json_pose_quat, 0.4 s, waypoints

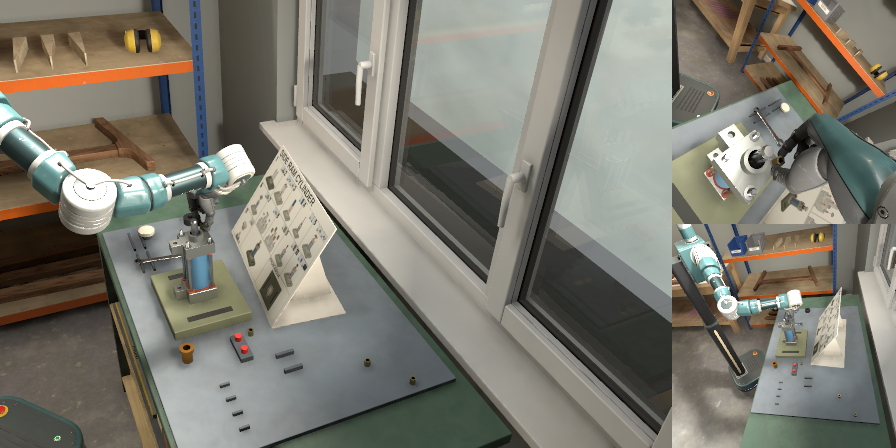R 342 -517 1004, 0 0 -100, 32 95 0, 5, tips 16 32 124, 16 59 125, 7 45 70, -10 41 63, -21 40 56. Base. Camera -777 -1297 1920, 77 30 -56, 40 -91 6
{"arm": {"position": [0.342, -0.517, 1.004], "rotation": [0.001, -0.165, -0.986, 0.000], "gripper": 0.005, "thumb": [0.016, 0.032, 0.124], "index": [0.016, 0.059, 0.125], "middle": [0.007, 0.045, 0.070], "ring": [-0.010, 0.041, 0.063], "little": [-0.021, 0.040, 0.056]}, "base": [0.000, 0.000, 0.000]}

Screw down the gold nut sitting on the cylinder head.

{"arm": {"gripper": 0.003, "thumb": [0.004, 0.034, 0.125], "index": [0.027, 0.057, 0.125], "ring": [-0.010, 0.041, 0.062]}}
